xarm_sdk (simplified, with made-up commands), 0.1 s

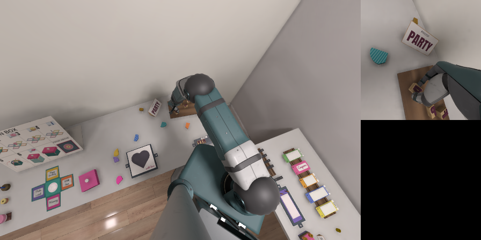R 354 451 41, -1 -39 -92, 26 89 -37, 9, tips 15 29 124, 15 62 125, 6 44 69. Base. Head 31 69. Camera -12 202 984, 31 18 -93, 51 -86 0
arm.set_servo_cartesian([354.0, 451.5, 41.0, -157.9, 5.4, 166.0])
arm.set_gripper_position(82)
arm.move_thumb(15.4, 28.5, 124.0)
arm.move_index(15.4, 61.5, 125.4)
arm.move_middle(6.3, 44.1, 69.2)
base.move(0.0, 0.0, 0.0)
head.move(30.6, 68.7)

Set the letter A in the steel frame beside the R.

arm.set_servo_cartesian([352.8, 445.3, 77.8, -157.6, 5.0, 164.0])
arm.set_gripper_position(0)
arm.move_thumb(16.2, 39.7, 121.1)
arm.move_index(16.4, 51.4, 122.5)
arm.move_middle(6.3, 44.1, 67.1)
base.move(0.2, 0.0, 0.0)
